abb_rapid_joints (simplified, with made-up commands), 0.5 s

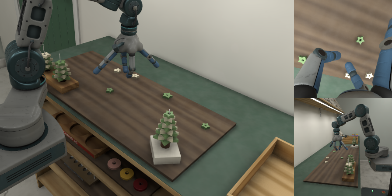R joints -49 70 12 104 0 64 -84, 507 -3 107, -1 0 -100, 46 89 0, 21, tips 0 -20 158, 124 0 138, 0 20 157, -124 0 138. Torso joints 564. Base. Camera -202 -710 639, 64 54 -54, 67 -74 6
MoveAbsJ [-49.0,70.0,12.4,104.0,-0.3,64.0,-83.7], v10, fine, tool0;
g_MoveTo 21.0;
Set_thumb [0.0,-19.9,157.9];
Set_index [123.8,0.0,138.3];
Set_middle [0.0,20.1,157.3];
Set_ring [-123.9,0.0,137.9];
Set_torso [564.0];
Set_base [0.0,0.0,0.0];

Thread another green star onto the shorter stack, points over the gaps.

MoveAbsJ [-33.9,60.6,28.3,88.6,0.4,63.0,-94.2], v300, fine, tool0;
g_MoveTo 21.1;
Set_thumb [0.0,-19.8,157.9];
Set_index [123.9,0.0,137.8];
Set_middle [0.0,20.7,157.5];
Set_ring [-124.0,0.0,137.8];
